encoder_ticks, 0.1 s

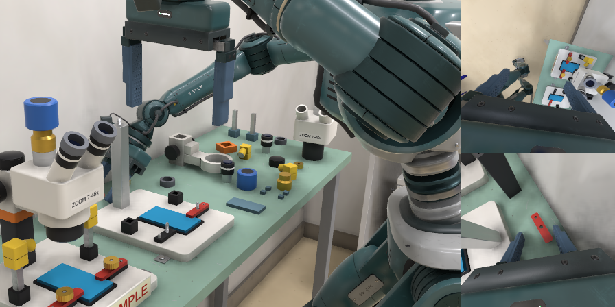R joints 73 35 -100 73 -81 27 -25, 605 -113 -1, 40 53 -75, 80 -60 0, 58. L joints 151 76 -118 113 -64 112 -71, 329 366 351, 1 0 -100, 94 -35 1, 110. Torso joints 360. Base. Camera 175 1018 541, 12 -93 -35, -99 -15 4
2876,2445,905,2880,1131,2351,1766,58,3763,2909,703,3334,1316,3327,1235,110,360,0,0,2048

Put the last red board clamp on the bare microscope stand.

2876,2446,905,2881,1131,2351,1766,18,3763,2909,703,3334,1316,3327,1235,110,360,0,0,2048
